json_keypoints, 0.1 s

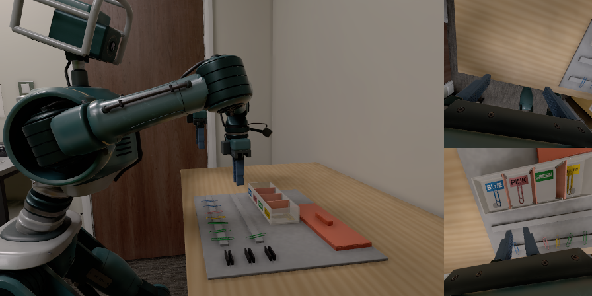R 428 5 78, 1 -1 -100, 4 -100 1, 22. L 344 282 146, 0 0 -100, 0 -100 0, 110. Base. Camera 258 -800 305, 15 98 -16, 99 -16 -2
{"right": {"points": [426.1, 5.5, 197.7, 426.9, 26.1, 77.6, 428.7, -16.2, 77.8]}, "left": {"points": [344.0, 282.0, 266.2, 343.9, 216.8, 146.3, 343.9, 346.8, 146.2]}, "base": [0.0, 0.0, 0.000]}

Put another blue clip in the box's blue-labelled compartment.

{"right": {"points": [383.2, -10.7, 188.3, 382.8, 9.7, 68.2, 385.0, -32.6, 68.5]}, "left": {"points": [344.0, 281.9, 266.0, 343.9, 216.9, 146.0, 343.9, 346.9, 146.0]}, "base": [-0.2, -0.1, 0.000]}
